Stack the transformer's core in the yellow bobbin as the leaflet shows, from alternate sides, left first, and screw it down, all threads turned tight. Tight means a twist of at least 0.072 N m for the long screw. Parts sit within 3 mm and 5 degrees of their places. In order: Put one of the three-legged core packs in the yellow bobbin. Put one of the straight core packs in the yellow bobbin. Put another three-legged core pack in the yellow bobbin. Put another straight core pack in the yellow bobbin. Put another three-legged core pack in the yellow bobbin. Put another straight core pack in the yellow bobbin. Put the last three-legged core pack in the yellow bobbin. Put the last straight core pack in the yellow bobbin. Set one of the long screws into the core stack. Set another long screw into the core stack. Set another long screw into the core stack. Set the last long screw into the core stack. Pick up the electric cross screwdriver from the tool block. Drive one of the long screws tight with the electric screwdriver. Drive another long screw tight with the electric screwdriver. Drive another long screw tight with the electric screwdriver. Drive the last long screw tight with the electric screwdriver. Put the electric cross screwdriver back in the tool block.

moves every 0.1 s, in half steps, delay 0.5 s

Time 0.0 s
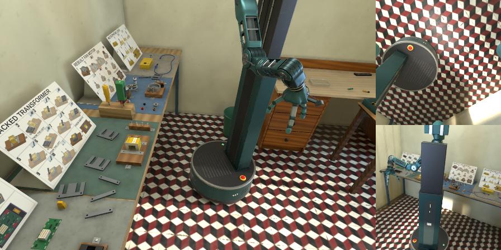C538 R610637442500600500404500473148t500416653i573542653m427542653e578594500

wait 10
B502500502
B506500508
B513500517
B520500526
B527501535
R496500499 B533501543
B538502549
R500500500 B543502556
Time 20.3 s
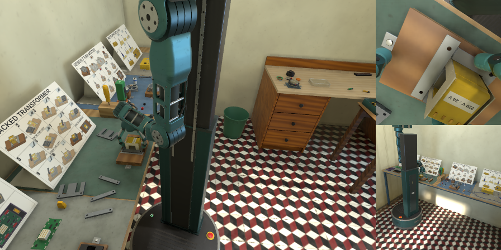C538 R440684451500600504492504400105t500430652i549528653m451528653e486614386

R490446455500496500500t500498500i509505500m490506500
R482444426498492501500t500502501
R478446406498490499500t500504501
R476448401498488499500
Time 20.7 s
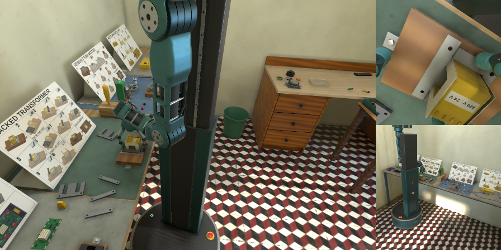C538 R440683451500600504492504400108t500429652i550529652m450529653e486614386

R475458395496484499500t500502500
R474470391496484499500
R471482390496484499500
R471494388496482499500
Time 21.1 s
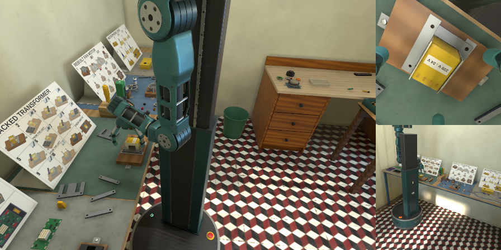C538 R437672440500600504496504400123t500428652i559534653m440534653e490614383

R470506386496482501500
R472518385494482502500
R473532389494484500500
R472542394496486499500
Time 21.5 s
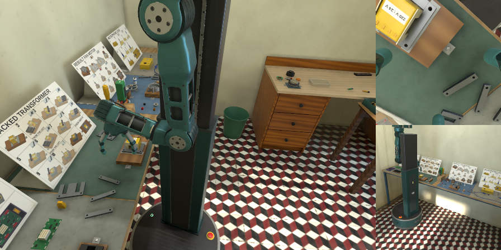C538 R432663418500600504506504400122t500431653i560534653m440535653e497614383

R474546399496488499500
R476548407496490499500
R483546430
R488540458498496501500
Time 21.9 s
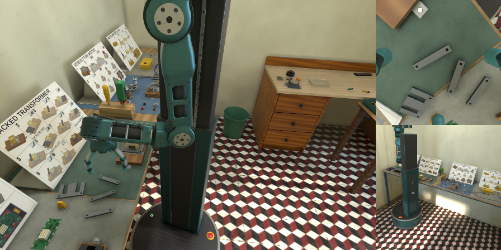C538 R426665394499600502519502402122t500431653i560534653m440535653e495614387

R495524481
R498508494
hold
hold
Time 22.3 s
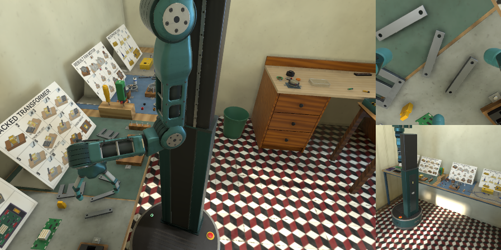C538 R421675374500600501527501404122t500431653i560534653m440535653e487614386

R499528496500498500500
R498552492
R498558494
R497544497
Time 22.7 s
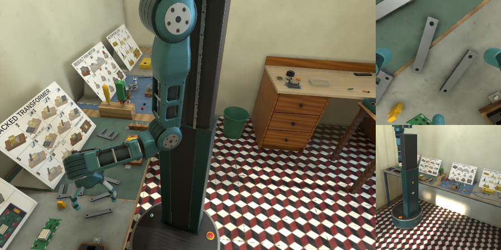C538 R420679371500600500528500404122t500431653i560534653m440535653e483614384

R500526500
hold
hold
R500500500
